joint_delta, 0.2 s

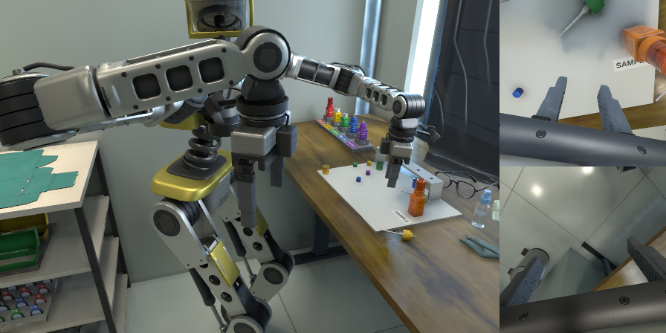R joints 33 101 -14 128 -71 100 -145, 282 -370 287, 0 0 -100, 0 100 0, 110. L joints 66 36 -76 92 75 -92 -117, 454 161 80, -7 -1 -100, 17 -98 0, 41. Torso joints 385. Base. Camera 451 -810 569, -36 82 -44, 92 38 -3

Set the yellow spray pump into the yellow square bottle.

R501501499500501499499500 L520384482399489501472500 B500500500
